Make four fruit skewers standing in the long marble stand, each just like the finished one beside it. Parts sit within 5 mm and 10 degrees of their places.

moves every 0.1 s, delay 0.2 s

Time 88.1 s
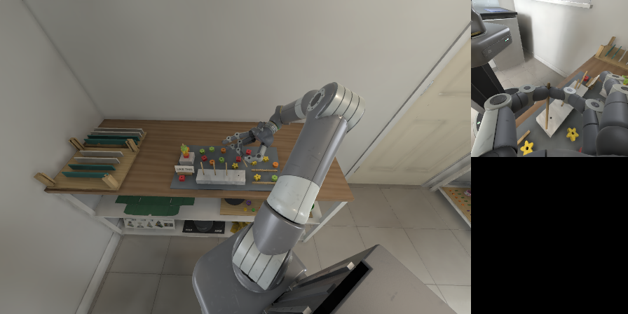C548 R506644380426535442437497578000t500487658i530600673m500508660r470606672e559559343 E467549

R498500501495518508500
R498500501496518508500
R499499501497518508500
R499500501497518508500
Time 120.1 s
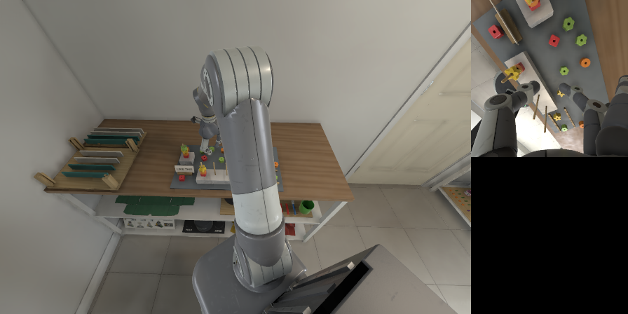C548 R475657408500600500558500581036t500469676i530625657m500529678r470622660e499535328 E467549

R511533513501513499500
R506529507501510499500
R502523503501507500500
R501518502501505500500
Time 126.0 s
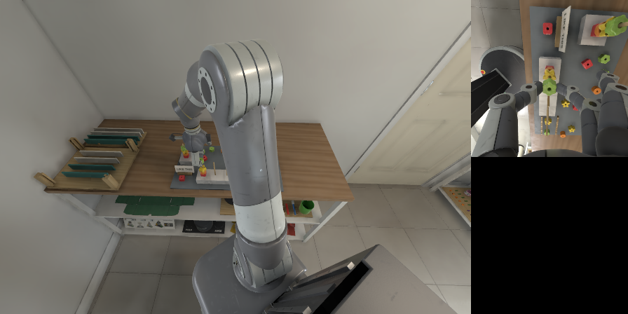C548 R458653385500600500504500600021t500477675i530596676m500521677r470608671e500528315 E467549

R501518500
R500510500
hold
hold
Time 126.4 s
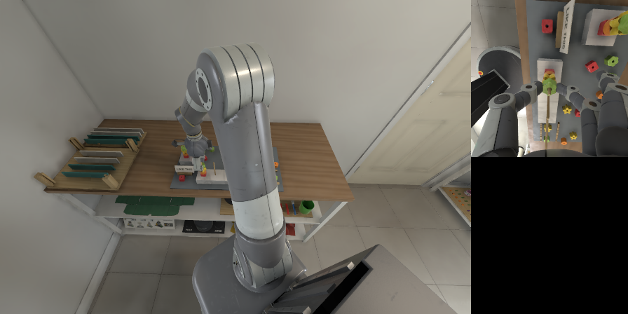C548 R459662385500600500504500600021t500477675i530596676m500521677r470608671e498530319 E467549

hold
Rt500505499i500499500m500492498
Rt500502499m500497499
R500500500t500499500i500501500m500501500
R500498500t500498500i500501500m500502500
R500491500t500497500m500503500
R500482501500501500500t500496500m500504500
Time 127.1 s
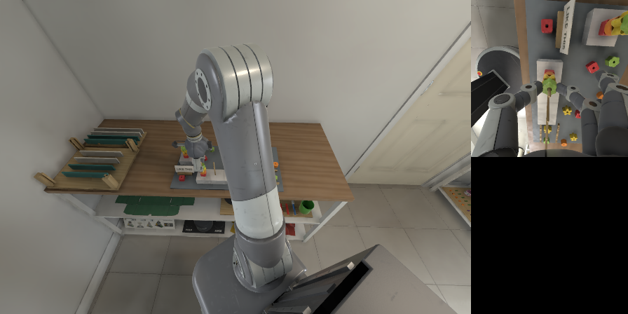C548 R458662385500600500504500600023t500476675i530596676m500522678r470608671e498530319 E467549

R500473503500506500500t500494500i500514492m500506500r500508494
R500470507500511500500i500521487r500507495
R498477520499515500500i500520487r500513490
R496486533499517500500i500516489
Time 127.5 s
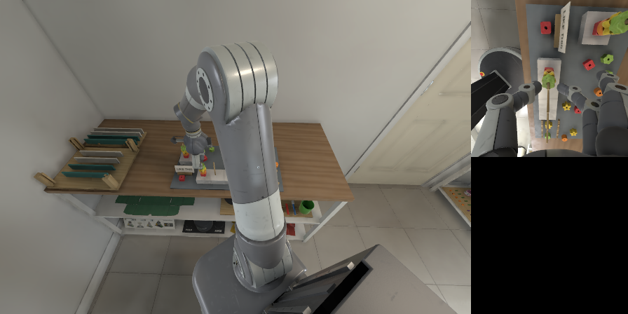C548 R458653386500600501511499599033t500471676i530602673m500527678r470610669e500528315 E467549

R495495541500518500500i500511492r500506495
R495500542500517500500i500507494r500505495
R496507539500517500500i500503497r500505496e491518530
R496515535501518500500i500502498e492519528
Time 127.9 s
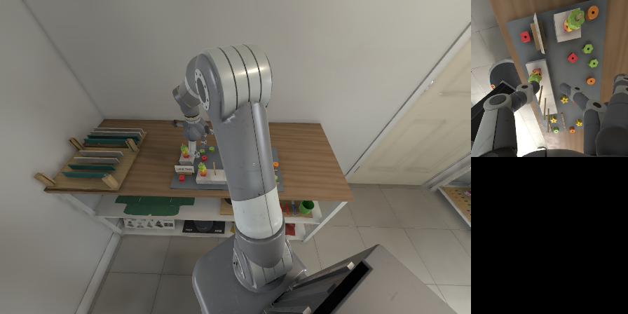C548 R457648400500600500536500593037t500469676i530623659m500529678r470620662e496533324 E467549

R497523527501518500500i500505496e490518524
R497529520501517500500
R498535514501517500500i500503497
R499538508501516501500
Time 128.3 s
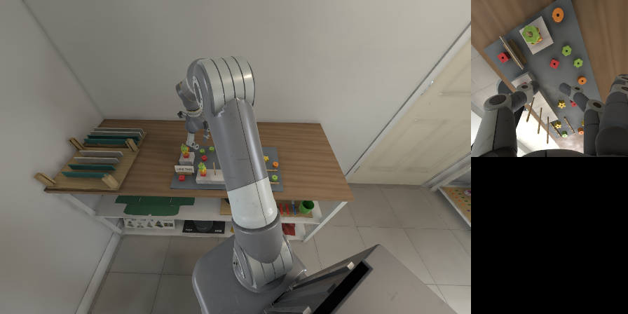C548 R456654413500600499557500582037t500469676i530622660m500529678r470625657e492540334 E467549

R500535504501513501500
R500530501501510500500
R500522500501507500500
R500515499501505500500
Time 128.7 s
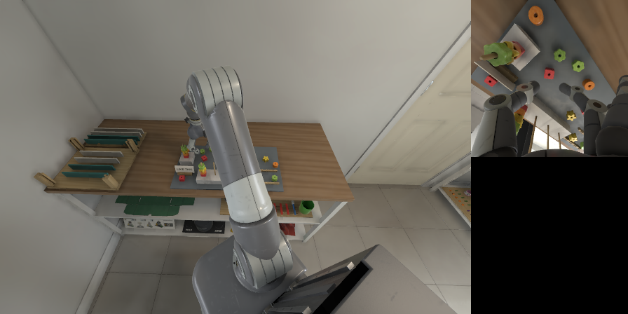C548 R455670417500600499575500567037t500469676i530625657m500529678r470625657e488547341 E467549

R501507499
hold
R500500500
hold
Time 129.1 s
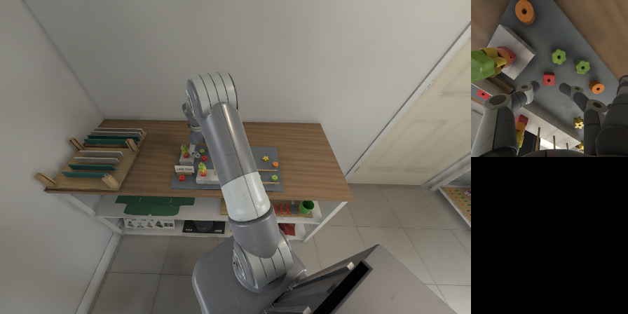C548 R455677417500600500580500560037t500469676i530625657m500529678r470625657e486550343 E467549

R500501500
R500509500
R500518501
R500521501
R500517500
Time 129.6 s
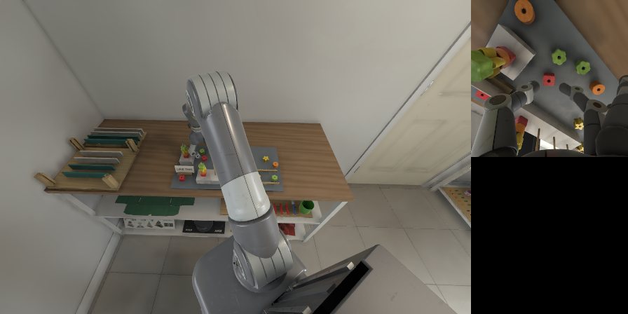C548 R455680417500600500580500561037t500469676i530625657m500529678r470625657e485552345 E467549

R500510499
hold
hold
hold
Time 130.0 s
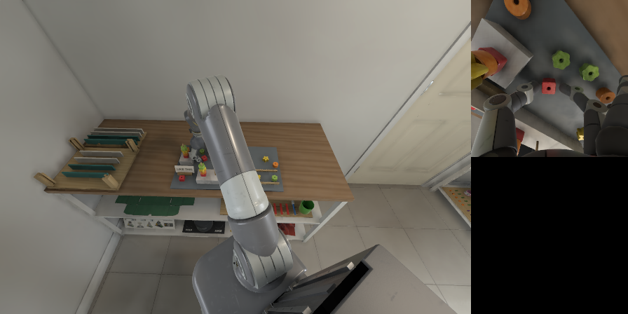C548 R455686417500600500580500561037t500469676i530625657m500529678r470625657e484554347 E467549

Rt500504500m500496500
hold
Rt500504500m500496500
Rt500504500m500496500
Rt500504500m500496500
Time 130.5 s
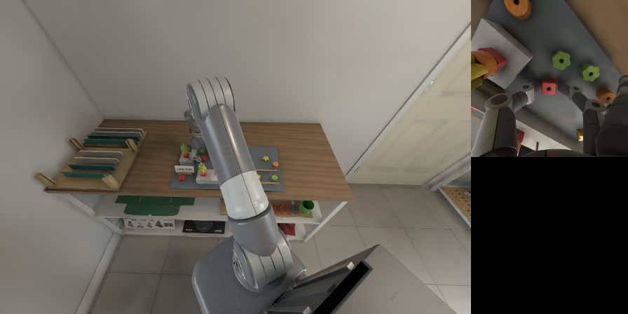C548 R455686417500600500580499561029t500473676i530625657m500525678r470625657e484554346 E467549

Rt500504500m500496500
Rt500504500m500496500
Rt500501500m500498499
Rt500503499i500496503m500493498r500497503
Rt500506498i500493506m500489496r500493506
R500495500i500493506m500489496r500493506
R500486500t500508497i500492506m500489496r500492506
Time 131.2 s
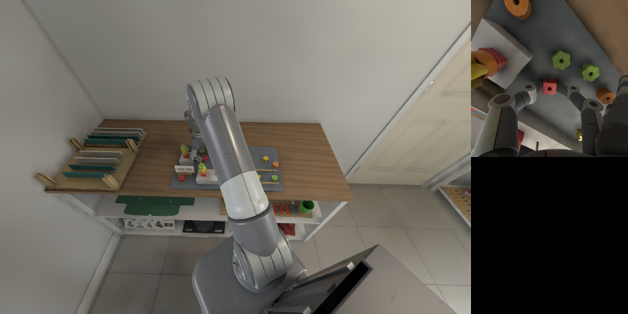C548 R455686417500600500580499561024t500475676i530624657m500522678r470624657e484554346 E467549

R500475500500497500500i500492506r500492506
R500466500500492500500i500492506m500490497r500492506
R501458500500488500500t500507498i500492505r500492505
R501453500499485500500i500492505r500492505
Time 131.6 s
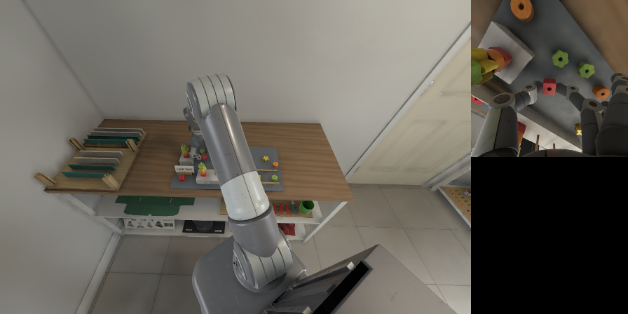C548 R455678417500600501577499563021t500476675i530613666m500521677r470614666e486549343 E467549

R503453496499483500500i500492505r500493505
R506459490499482500500i500492505m500489497r500492505
R510466484500482500500i500492504r500495503
R514474478500483500500r500501499
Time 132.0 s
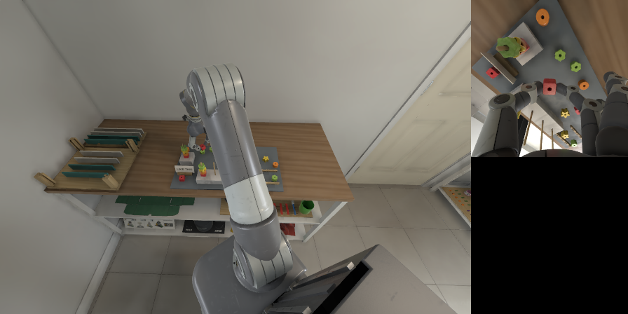C548 R456660417500600500563500578021t500477675i530605671m500521677r470606671e490543337 E467549

R517481472499483500500r500501499
R521487467499482499500i500496501r500499500
R522491465499483499500
R523494464499484500500i500498501r500497501
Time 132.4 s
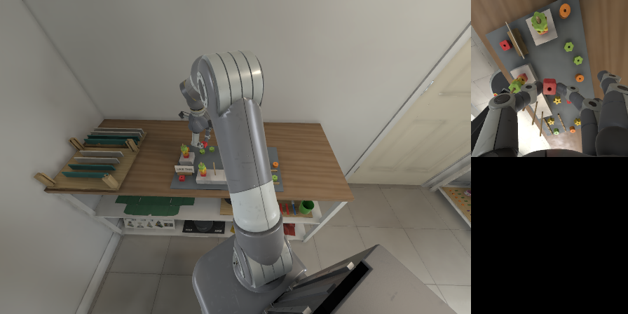C548 R461648407499600501540499592021t500477675i530597675m500521678r470603673e497534326 E467549

R521496467499485500500r500496502
R518497472499487499500
R514498478499490499500m500489496r500496502
R510499484499494500500
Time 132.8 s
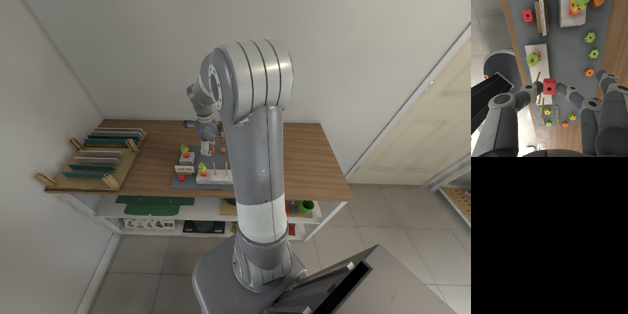C548 R472645391500600501513499599021t500477675i530595676m500521678r470598675e505525310 E467549

R506499490500496500500
hold
R500500500
hold
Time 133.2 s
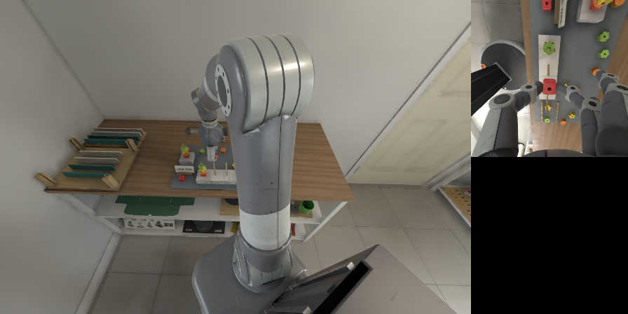C548 R475644384500600501504499600021t500477675i530595676m500521678r470596676e507524305 E467549

hold
R497507500
R494514500
R494516500
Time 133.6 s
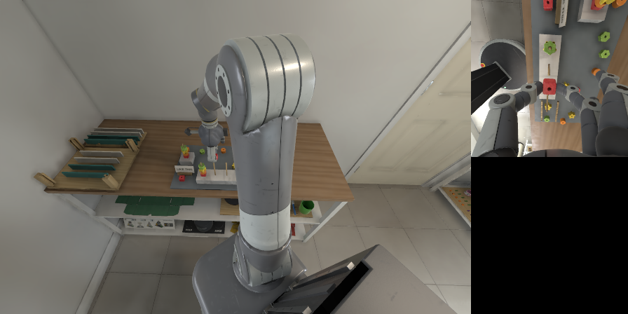C548 R475645385500600501504499600021t500477675i530595676m500521678r470596676e506524307 E467549

R497515499
R500513499
R501513500
R500519500
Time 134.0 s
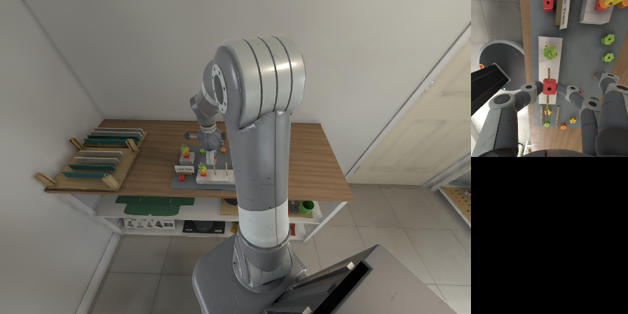C548 R473652384500600500504500600021t500477675i530595676m500521678r470596676e505526310 E467549

R500526500
R500531500e498509520
R500532500
R501532500
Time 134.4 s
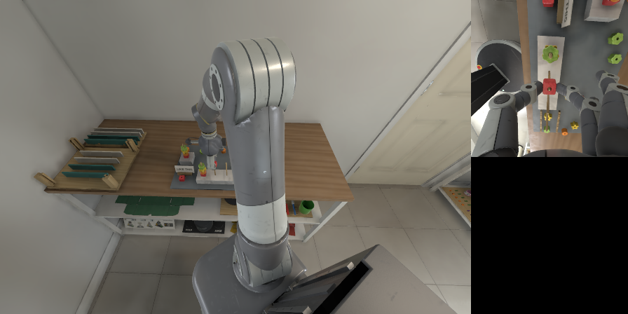C548 R474661384500600500504500600021t500477675i530595676m500521678r470596676e504528317 E467549

R500530499
R500523499
R500515500
R500507500
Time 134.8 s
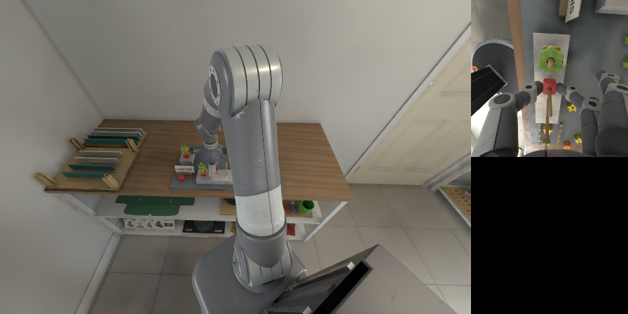C548 R474673384500600500504500600021t500477675i530595676m500521678r470596676e502532324 E467549

hold
hold
Rt500503499m500495498
Rt500499500m500499500
